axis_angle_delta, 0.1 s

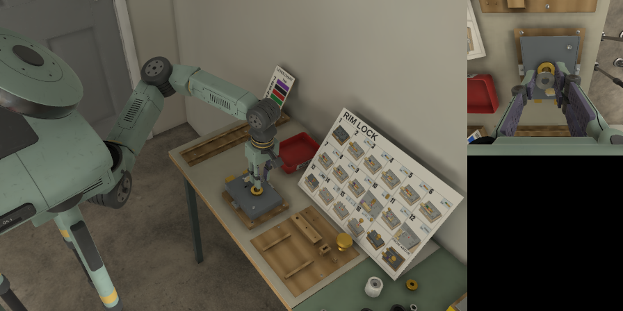R 619 -193 127, 0 -1 -100, -99 12 0, 28. Base. Camera 21 -814 1106, 43 55 -72, 77 -63 -1

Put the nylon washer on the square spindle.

position: 0.0 0.7 -1.5; rotation: 0.77 0.64 -0.04 0.3; gripper: 2.3
base: 0.0 0.0 0.0
